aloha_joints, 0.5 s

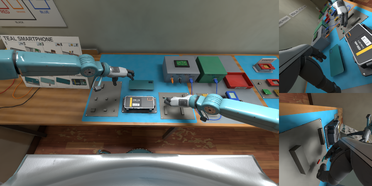R joints 44 60 -79 108 55 -12 -55, 445 -191 18, 63 6 -78, -5 100 3, 10, tips 18 29 106, 17 65 108, 7 44 74. L joints 92 39 -114 98 74 -17 -7, 520 90 102, 23 -7 -97, -32 94 -14, 88, tips 15 5 125, 21 -98 126, 4 -98 125. Torso joints 306. Base. Head 0 58. Camera 138 0 587, 53 0 -85, 0 -100 0
[1.600, 0.681, -1.993, 1.704, 1.294, -0.295, -0.115, 0.92, 0.015, 0.005, 0.125, 0.021, -0.098, 0.126, 0.004, -0.098, 0.125, 0.773, 1.053, -1.384, 1.877, 0.960, -0.206, -0.952, 0.10, 0.018, 0.029, 0.106, 0.017, 0.065, 0.108, 0.007, 0.044, 0.074, 0.306, 0.000, 0.000, 0.000, 0.001, 1.013]

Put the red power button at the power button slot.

[1.600, 0.681, -1.993, 1.703, 1.294, -0.295, -0.115, 0.91, 0.015, 0.005, 0.125, 0.021, -0.098, 0.126, 0.004, -0.098, 0.125, 0.469, 0.998, -1.116, 1.845, 0.647, -0.123, -0.902, 0.10, 0.018, 0.029, 0.106, 0.017, 0.065, 0.108, 0.007, 0.044, 0.073, 0.306, 0.000, 0.000, 0.000, 0.002, 1.010]
